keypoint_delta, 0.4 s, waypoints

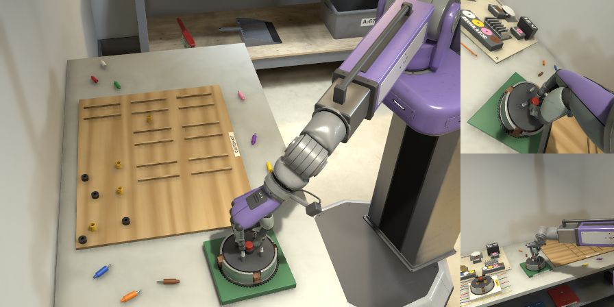R 43 909 735, 1 100 1, -95 1 -30, 0, tips 15 36 121, 16 66 123, 7 33 70, -8 28 64, -18 31 56. Base. Camera 1847, 0 67 74, 100 0 0

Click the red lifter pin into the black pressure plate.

R500502500508500503492501498t500491500i499506500m500500503r500500504l500500505 B500500500
